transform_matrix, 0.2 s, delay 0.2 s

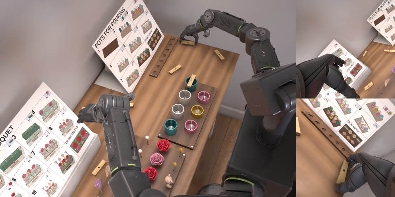R 491 -647 816, 0 0 -100, 100 9 0, 53, tips 11 9 105, 21 84 104, 5 64 104, -8 34 52, -18 33 47. L 541 117 1132, 0 0 -100, -99 17 0, 81, tips 13 10 103, 18 -89 104, 3 -90 105, -11 -90 102, -24 -88 86. Base. Camera 148 532 1993, 27 -53 -81, -91 -41 -4
right matrix: -0.089 0.996 0.000 0.491 0.996 0.089 0.002 -0.647 0.002 0.000 -1.000 0.816; gripper: 0.053; thumb: 0.011 0.009 0.105; index: 0.021 0.084 0.104; middle: 0.005 0.064 0.104; ring: -0.008 0.034 0.052; little: -0.018 0.033 0.047
left matrix: -0.171 -0.985 -0.001 0.541 -0.985 0.171 0.004 0.117 -0.004 0.002 -1.000 1.132; gripper: 0.081; thumb: 0.013 0.010 0.103; index: 0.018 -0.089 0.104; middle: 0.003 -0.090 0.105; ring: -0.011 -0.090 0.102; little: -0.024 -0.088 0.086
base: 0.000 0.000 0.000

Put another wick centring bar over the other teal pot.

right matrix: -0.262 0.965 0.001 0.479 0.965 0.262 -0.001 -0.586 -0.001 0.001 -1.000 0.864; gripper: 0.046; thumb: 0.014 0.008 0.105; index: 0.019 0.074 0.105; middle: 0.005 0.073 0.105; ring: -0.008 0.034 0.049; little: -0.017 0.033 0.044
left matrix: -0.171 -0.985 -0.001 0.541 -0.985 0.171 0.003 0.118 -0.003 0.001 -1.000 1.132
